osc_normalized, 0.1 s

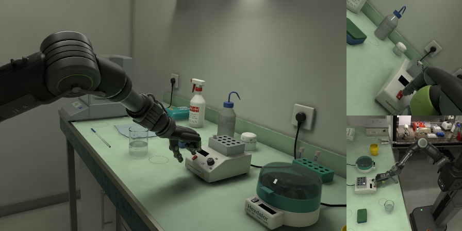R 638 -112 66, 25 0 -97, 97 0 25, 22, tips 16 24 113, 18 74 113, 6 50 70, -12 46 63, -26 44 58. Camera 148 -805 414, 51 82 -26, 86 -52 5

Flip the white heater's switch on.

[0.016, 0.002, -0.010, 0.000, 0.000, 0.000, 0.47, 0.000, 0.000, 0.000, 0.000, 0.000, 0.000, 0.000, 0.000, 0.000, 0.000, 0.000, 0.000, 0.000, 0.000, 0.000]
